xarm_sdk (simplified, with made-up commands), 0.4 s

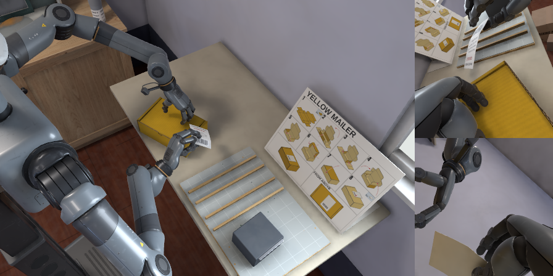R 498 -187 1015, 93 -19 -31, 36 29 89, 19, tips 17 28 124, 25 64 125, 6 63 124, -13 40 66. L 555 -11 951, -7 21 -98, -31 92 22, 66, tips 17 -5 124, 27 -86 125, 6 -89 125, -16 -89 121. Base. Camera 21 -731 2019, 41 42 -81, 71 -70 0
right.set_servo_cartesian([498.5, -186.9, 1015.2, 109.3, 19.9, 85.4])
right.set_gripper_position(168)
right.move_thumb(16.5, 27.8, 123.8)
right.move_index(25.0, 63.6, 125.0)
right.move_middle(5.6, 62.9, 124.3)
right.move_ring(-13.1, 40.3, 66.5)
left.set_servo_cartesian([554.5, -11.0, 950.8, 167.2, 0.2, -161.4])
left.set_gripper_position(583)
left.move_thumb(16.9, -4.9, 123.9)
left.move_index(27.1, -85.5, 125.0)
left.move_middle(5.6, -88.9, 124.8)
left.move_ring(-16.3, -88.5, 121.1)
base.move(0.0, 0.0, 0.0)

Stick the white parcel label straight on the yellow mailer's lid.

right.set_servo_cartesian([505.0, -133.5, 1015.5, 110.6, 22.9, 74.3])
right.set_gripper_position(169)
right.move_thumb(17.0, 27.2, 122.9)
right.move_index(24.8, 63.8, 125.5)
right.move_middle(5.6, 63.2, 124.6)
right.move_ring(-13.2, 40.3, 66.6)
left.set_servo_cartesian([558.9, 46.6, 985.9, 173.4, 0.3, -159.2])
left.set_gripper_position(310)
left.move_thumb(16.9, -20.9, 123.9)
left.move_index(25.5, -69.6, 125.0)
left.move_middle(5.6, -69.2, 125.1)
left.move_ring(-14.7, -69.2, 121.2)
